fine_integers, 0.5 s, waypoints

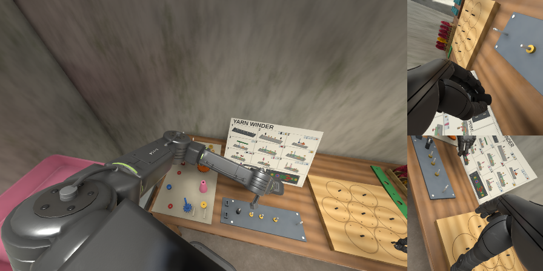R 400 -462 209, 0 0 -100, 58 82 0, 81, tips 13 -10 103, 18 89 104, 3 90 105, -11 90 102, -24 88 86. L 470 -87 121, 41 13 -90, -31 95 0, 11, tips 13 -27 104, 20 -49 105, 6 -51 106, -9 -36 47, -18 -35 43. Base. Camera 124 37 700, 61 34 -72, 49 -87 0
39976,-46248,20857,-9512,-29908,-3,8060,1263,-1045,10326,1773,8906,10425,333,8967,10526,-1053,9000,10215,-2367,8791,8572,46977,-8704,12139,-4202,26655,915,1070,1280,-2661,10434,2046,-4883,10517,566,-5098,10559,-879,-3586,4703,-1825,-3493,4305,0,0,0

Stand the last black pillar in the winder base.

39980,-46282,20847,-9511,-29911,0,8060,1252,-1034,10329,1776,8898,10428,329,8961,10528,-1056,8989,10218,-2367,8783,8577,43002,-24742,9302,1886,27117,-616,0,1368,-3919,10056,1927,-4366,10331,521,-4376,10255,-896,-3606,4669,-1772,-3413,4377,5,2,1
